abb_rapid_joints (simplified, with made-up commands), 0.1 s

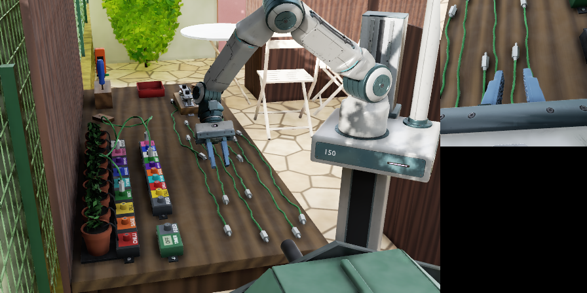R joints 35 49 -35 109 74 77 24, 407 -325 81, 55 46 -70, 64 -77 -1, 29. Torso joints 563. Base. Camera 1598 256 699, -83 -40 -39, -44 90 0
MoveAbsJ [35.3,48.7,-35.1,109.4,74.4,76.6,24.2], v10, fine, tool0;
g_MoveTo 28.6;
Set_torso [562.8];
Set_base [0.0,0.0,0.0];

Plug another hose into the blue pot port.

MoveAbsJ [35.6,49.3,-33.2,112.2,79.8,74.7,23.6], v150, fine, tool0;
